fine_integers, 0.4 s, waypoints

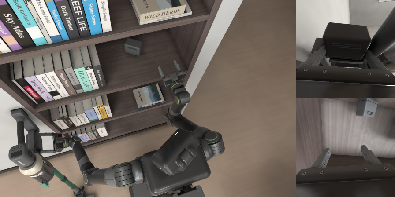R 566 -141 1271, 100 5 1, -5 98 -19, 82. L 449 680 933, 10 82 56, -98 -1 19, 104. Camera -32 215 2300, 39 -17 -91, -30 -95 5
56586,-14073,127080,-1899,15497,-1164,8191,44863,67972,93283,-6271,8974,15271,10374

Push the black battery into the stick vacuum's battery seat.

56570,-14058,127086,-1888,15497,-1152,8191,45010,67798,93926,-6829,9450,15166,9200
